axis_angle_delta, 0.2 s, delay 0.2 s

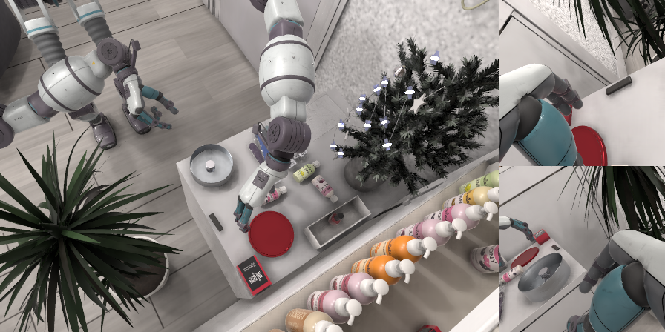R 518 147 54, 61 61 -51, 71 -71 0, 21, tips 21 29 153, 22 87 155, 9 54 93. L 914 229 76, 26 3 -97, -34 94 -6, 116, tips 21 15 151, 30 -120 154, 6 -122 154. Camera 1056 7 932, -28 29 -91, 52 85 11

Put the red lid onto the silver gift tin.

right position: 0.0 0.0 0.0; rotation: 0.61 0.13 0.78 0.1; gripper: 2.1; thumb: 0.0 0.0 0.0; index: 0.0 0.0 0.0; middle: 0.0 0.0 0.0
left position: 6.0 0.9 -1.6; rotation: -0.21 0.82 0.53 12.5; gripper: 10.3; thumb: 0.0 -1.2 0.4; index: 0.0 0.5 0.1; middle: 0.0 0.4 0.0
